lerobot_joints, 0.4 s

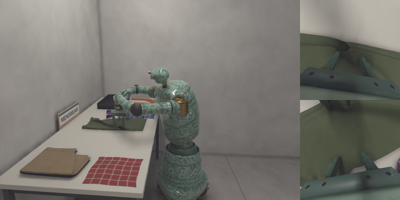R joints 99 73 -78 134 -111 74 -25, 477 -198 809, 21 46 -86, 91 -42 0, 64. L joints 111 0 -87 81 131 -133 13, 554 -20 810, 10 22 -97, 90 -43 -1, 62. Torso joints 119. Base. Camera 825 1601 1436, -30 -92 -25, -95 31 0
{"right_j1.pos": 99.2, "right_j2.pos": 72.5, "right_j3.pos": -77.9, "right_j4.pos": 134.1, "right_j5.pos": -110.5, "right_j6.pos": 74.0, "right_j7.pos": -25.1, "right_grip.pos": 58, "left_j1.pos": 111.0, "left_j2.pos": 0.1, "left_j3.pos": -86.7, "left_j4.pos": 81.4, "left_j5.pos": 130.6, "left_j6.pos": -133.1, "left_j7.pos": 13.4, "left_grip.pos": 56, "t1.pos": 119.5, "forward.pos": 0.0, "left.pos": 0.0, "turn_left.pos": 0.0}

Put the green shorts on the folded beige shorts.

{"right_j1.pos": 98.6, "right_j2.pos": 72.4, "right_j3.pos": -78.2, "right_j4.pos": 134.2, "right_j5.pos": -111.2, "right_j6.pos": 73.4, "right_j7.pos": -24.7, "right_grip.pos": 58, "left_j1.pos": 110.4, "left_j2.pos": 0.2, "left_j3.pos": -86.6, "left_j4.pos": 81.8, "left_j5.pos": 129.5, "left_j6.pos": -132.6, "left_j7.pos": 13.3, "left_grip.pos": 56, "t1.pos": 119.5, "forward.pos": 0.1, "left.pos": 0.2, "turn_left.pos": 0.0}
